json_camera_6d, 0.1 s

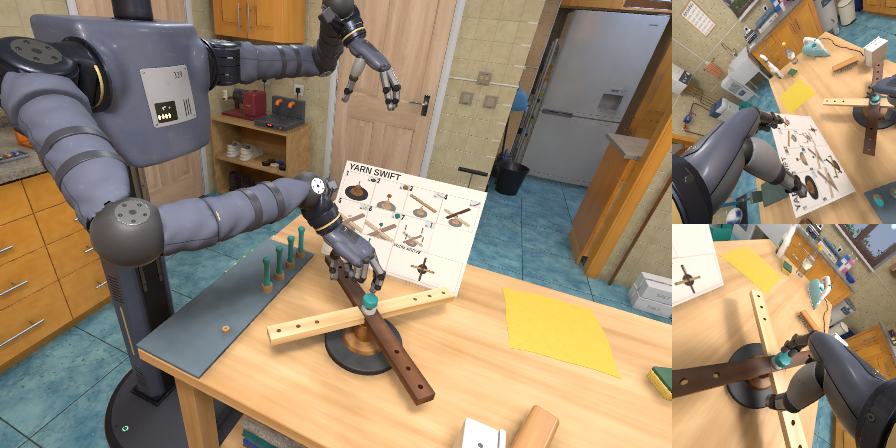R 37 120 776, -6 87 49, 95 20 -25, 73, tips 16 5 124, 24 92 125, 6 93 125, -10 40 66, -21 39 59. L 78 -297 874, -9 86 49, -91 -27 30, 96, tips 15 12 123, 21 -106 124, 4 -106 125, -13 -107 122, -28 -104 102. Base. Camera 648, 8 -86 -50
{"right": {"position": [0.037, 0.120, 0.776], "rotation": [0.313, -0.449, 0.837, 0.948, 0.203, -0.246], "gripper": 0.073, "thumb": [0.016, 0.005, 0.124], "index": [0.024, 0.092, 0.125], "middle": [0.006, 0.093, 0.125], "ring": [-0.010, 0.040, 0.066], "little": [-0.021, 0.039, 0.059]}, "left": {"position": [0.078, -0.297, 0.874], "rotation": [-0.395, 0.426, -0.814, -0.915, -0.266, 0.305], "gripper": 0.096, "thumb": [0.015, 0.012, 0.123], "index": [0.021, -0.106, 0.124], "middle": [0.004, -0.106, 0.125], "ring": [-0.013, -0.107, 0.122], "little": [-0.028, -0.104, 0.102]}, "base": [0.000, 0.000, 0.000]}

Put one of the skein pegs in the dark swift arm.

{"right": {"position": [-0.003, 0.105, 0.797], "rotation": [0.232, -0.469, 0.852, 0.971, 0.167, -0.172], "gripper": 0.050, "thumb": [0.015, 0.019, 0.124], "index": [0.024, 0.080, 0.125], "middle": [0.006, 0.081, 0.125], "ring": [-0.010, 0.040, 0.065], "little": [-0.021, 0.040, 0.059]}, "left": {"position": [0.078, -0.297, 0.874], "rotation": [-0.395, 0.427, -0.814, -0.915, -0.265, 0.305], "gripper": 0.096, "thumb": [0.015, 0.012, 0.123], "index": [0.021, -0.106, 0.124], "middle": [0.004, -0.106, 0.125], "ring": [-0.013, -0.107, 0.122], "little": [-0.028, -0.104, 0.102]}, "base": [0.000, 0.000, 0.000]}
